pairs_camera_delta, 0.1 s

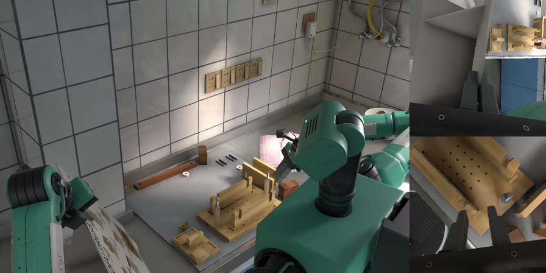R 261 144 1596, -51 78 37, -9 -48 87, 28. L -251 172 949, 18 40 90, 76 -63 13, 3. Base. Camera 1048, 1 -87 -49

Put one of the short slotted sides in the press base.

R: position x=+8 y=-12 z=+19 rotation rx=-0.1 ry=+8.1 rz=+3.9 grip=+3 | L: position x=+0 y=-1 z=+0 rotation rx=+0.2 ry=+0.1 rz=-0.2 grip=-2 | base forward=+0 left=+0 turn_left=+0.0
